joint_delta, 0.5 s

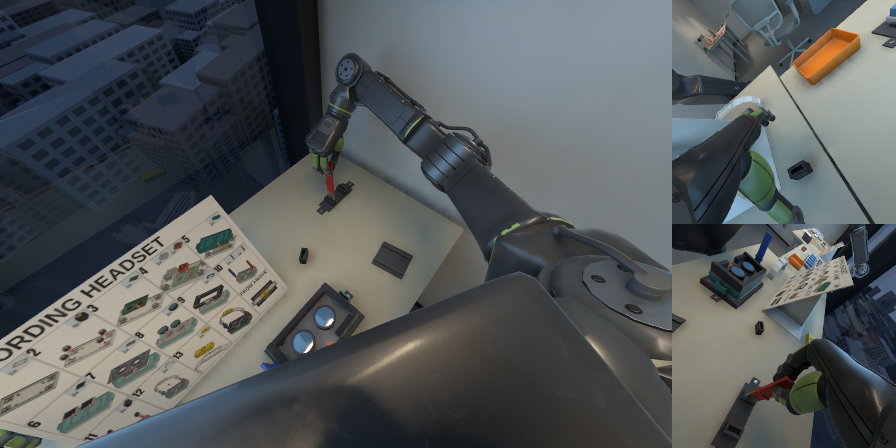R joints 65 23 -48 55 90 -103 -92, 533 -164 152, 0 0 -100, -49 87 0, 2, tips 15 37 124, 23 55 125, 6 54 125, -10 41 58, -21 41 53. L joints 47 88 -74 84 106 -96 -159, 229 542 76, 2 0 -100, 88 48 1, 96, tips 15 35 107, 21 -129 108, 4 -130 109, -12 -130 105, -30 -122 87. Torso joints 448. Base. Head -20 58. Camera 88 -21 622, 50 -18 -85, -34 -94 0

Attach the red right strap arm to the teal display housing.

R464548527662530488608498t501508497i499498499m500497499r499501499l500499500 L500501500501500501500500t500500499i500500500m500500500r500501501l499498498 B500500500
